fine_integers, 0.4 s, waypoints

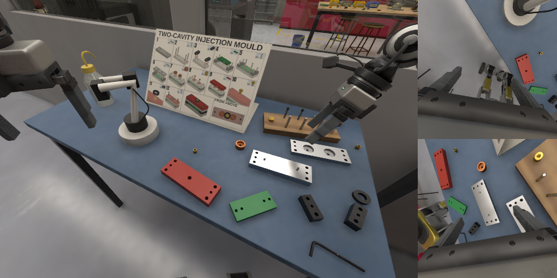R 411 -288 975, -3 44 -90, 77 -56 -31, 110. L 350 250 1071, 0 0 -100, 20 -98 0, 110. Base. Camera 121 -5 1254, 70 -5 -71, -6 -100 0
41062,-28843,97482,-24465,-11543,-2253,11000,34978,25012,107144,-31243,-3092,31,11000,0,0,0

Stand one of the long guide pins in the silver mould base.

42617,-27093,97774,-26777,-9226,-713,11000,34964,24998,107141,-31247,-3089,16,11000,-14,0,-1
